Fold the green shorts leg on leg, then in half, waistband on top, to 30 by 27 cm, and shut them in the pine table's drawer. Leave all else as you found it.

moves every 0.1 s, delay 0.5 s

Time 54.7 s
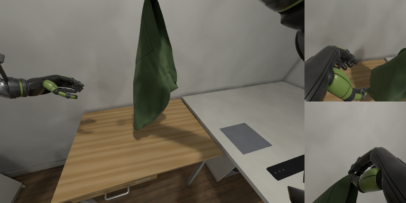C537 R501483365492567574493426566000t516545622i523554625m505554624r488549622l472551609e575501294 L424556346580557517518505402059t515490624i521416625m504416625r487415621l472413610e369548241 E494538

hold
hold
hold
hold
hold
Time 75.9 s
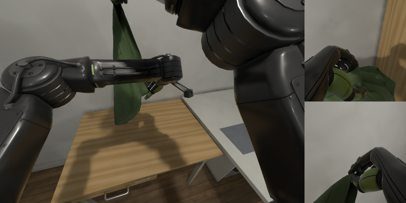C537 R474487370511567573510426566000t516545622i523554625m505554624r488549622l472551609e533500292 L500567358446582521469504405058t515490625i521417625m504416625r487416621l472414609e445525301 E494538

hold
hold
hold
hold
hold
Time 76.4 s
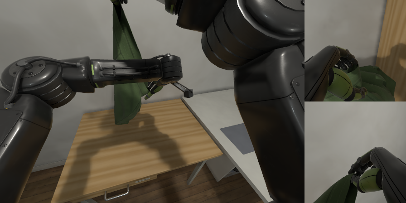C537 R474487370511567573510426566000t516545622i523554625m505554624r488549622l472551609e533500292 L500567358446582521469504405058t515490625i521417625m504416625r487416621l472414609e445525301 E494538

hold
hold
hold
hold
hold
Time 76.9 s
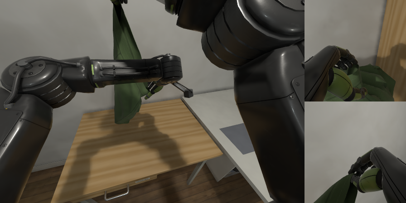C537 R474487370511567573510426566000t516545622i523554625m505554624r488549622l472551609e533500292 L500567358446582521469504405058t515490625i521417625m504416625r487416621l472414609e445525301 E494538

hold
hold
hold
hold
hold
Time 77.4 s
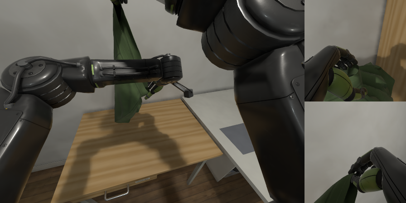C537 R474487370511567573510426566000t516545622i523554625m505554624r488549622l472551609e533500292 L500567358446582521469504405058t515490625i521417625m504416625r487416621l472414609e445525301 E494538

hold
hold
hold
hold
hold
